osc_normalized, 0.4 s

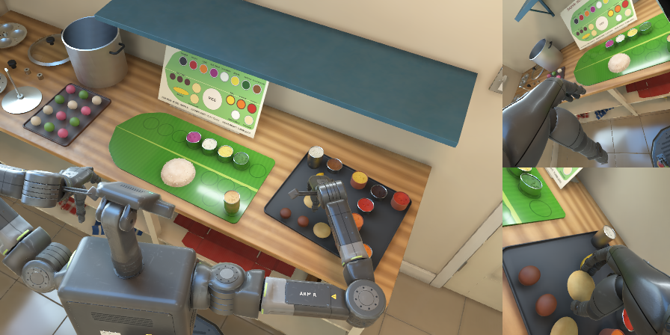R 451 -447 90, 2 0 -100, 99 13 2, 51, tips 15 13 125, 24 79 126, 6 80 125, -10 42 59, -22 41 53. L 223 157 325, 0 0 -100, -100 0 0, 96, tips 15 12 123, 21 -106 124, 4 -106 125, -13 -107 122, -28 -104 102. Base. Camera -357 -304 1307, 60 5 -80, 11 -99 3

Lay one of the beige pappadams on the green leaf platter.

[0.182, 0.587, 0.000, -0.007, 0.003, 0.026, 0.23, 0.000, 0.000, 0.000, 0.000, 0.000, 0.000, 0.000, 0.000, 0.000, 0.000, 0.000, 0.000, 0.000, 0.000, 0.000, 0.004, 0.000, -0.001, 0.000, 0.000, 0.000, -1.00, 0.000, 0.000, 0.000, 0.000, 0.000, 0.000, 0.000, 0.000, 0.000, 0.000, 0.000, 0.000, 0.000, 0.000, 0.000, 0.000, 0.000, 0.000]
